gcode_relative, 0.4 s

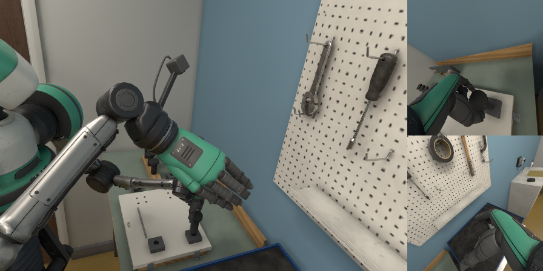R 535 -109 575, 34 66 -67, 82 -56 -13, 96, tips 15 -12 123, 21 106 124, 4 106 125, -13 107 122, -28 104 102. L 492 273 119, 2 -1 -100, -35 -94 0, 32, tips 14 -14 124, 14 -76 125, 6 -45 62, -10 -43 56, -22 -42 51. Base. Camera 510 -544 852, -3 90 -44, 99 8 11

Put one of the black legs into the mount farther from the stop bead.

T2 G91 G1 X0.2 Y0.0 Z-7.6 A0.0 B0.0 C0.0 S16.2
